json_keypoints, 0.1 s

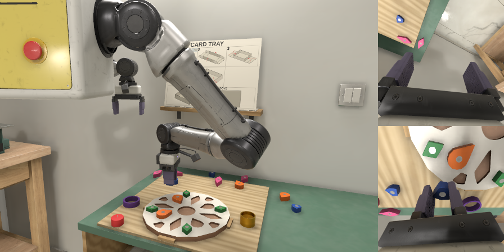R 316 -262 934, 0 -1 -100, -99 14 0, 29. L 442 -76 1166, 0 0 -100, 0 100 0, 94. Base. Camera -552 -378 1290, 98 6 -18, 6 -100 1
{"right": {"points": [315.3, -261.3, 1054.5, 339.8, -265.5, 934.6, 291.7, -258.7, 934.4]}, "left": {"points": [442.3, -75.7, 1285.9, 442.2, -18.7, 1165.9, 442.2, -132.7, 1165.9]}, "base": [0.0, 0.0, 0.000]}

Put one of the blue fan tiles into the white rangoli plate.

{"right": {"points": [289.9, -250.3, 1044.5, 299.0, -252.7, 924.4, 279.7, -247.4, 924.5]}, "left": {"points": [442.3, -75.8, 1285.9, 442.2, -18.7, 1165.9, 442.3, -132.7, 1165.9]}}
